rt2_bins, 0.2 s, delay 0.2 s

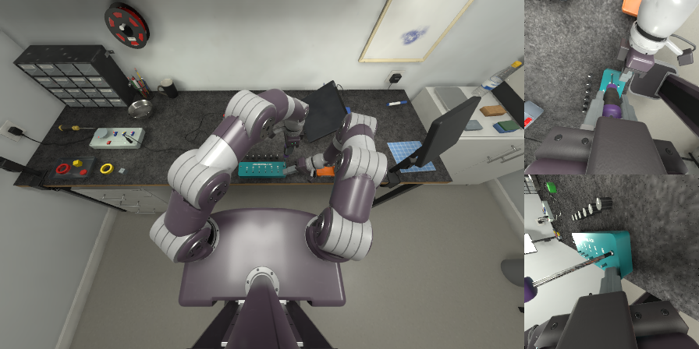R 410 -122 46, -1 81 -58, 2 -58 -81, 0. L 449 -118 200, 0 0 -100, -100 -9 0, 29. Base. Head 0 64. Camera 1 0 855, 44 0 -90, 0 -100 0

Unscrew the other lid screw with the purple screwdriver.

0 128 128 128 128 128 128 255 128 128 128 126 129 215 254 128 128 128 128 128
